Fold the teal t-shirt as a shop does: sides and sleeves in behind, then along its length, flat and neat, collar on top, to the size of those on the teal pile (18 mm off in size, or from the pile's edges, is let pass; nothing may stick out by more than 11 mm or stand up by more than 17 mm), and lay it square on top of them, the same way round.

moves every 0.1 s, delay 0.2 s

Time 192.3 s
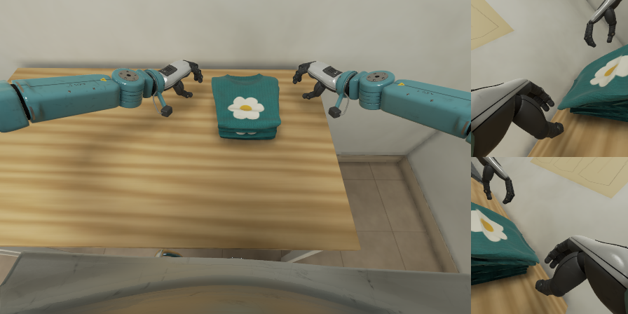C559 R550619383473588540452452573038t515520624i521573626m504573625e604560288 L466619384527588540450548428038t515480625i521427625m504427626e399558298

Re508500503 Le494499504
Re508500503 L500499500e494500505
Re508499504 Le494500505
Re508499504 Le494500505
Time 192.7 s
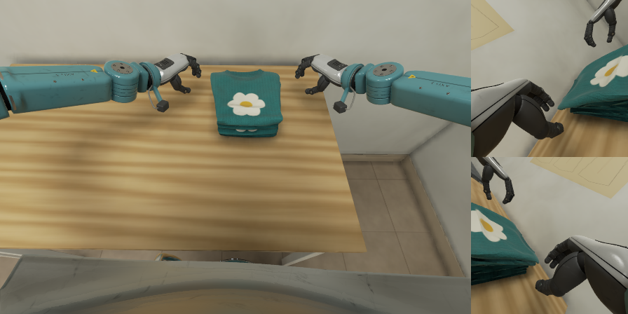C559 R551612381473588540452452573038t515520624i521573626m504573625e607553287 L466612382527588540450548428038t515480625i521427625m504427626e397551298

Re507499504 Le494500504
Re507500503 Le495501504
Re506500503 Le495501504
Re505500503 L500500500e495501503
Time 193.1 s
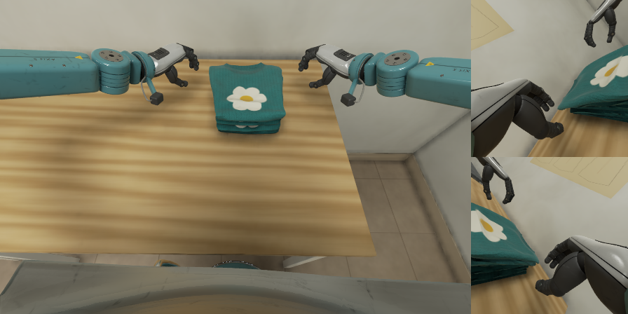C559 R550603378473588540452452573038t515520624i521573626m504573625e610544285 L466603379527588540450548428038t515480625i521427625m504427626e394542296

R500500500e505500503 Le496501503
Re504500503 L500500500e497501503
R500501500e503500502 Le497501502
Re502500502 L499500500e498501501
